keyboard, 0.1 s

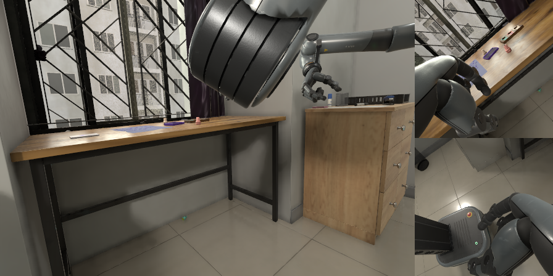R 415 -20 685, 42 55 -72, -85 52 -10, 29, tips 16 15 123, 26 77 125, 6 44 75, -13 40 67. L 57 -39 663, -17 95 27, 49 32 -81, 18, tips 16 -22 124, 26 -70 125, 6 -44 75, -13 -40 66. Base. Camera 854, -1 16 99, 100 5 0

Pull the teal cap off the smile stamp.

R> a1 f2 w1 e2 thumb 0 -2 0 index 0 3 0
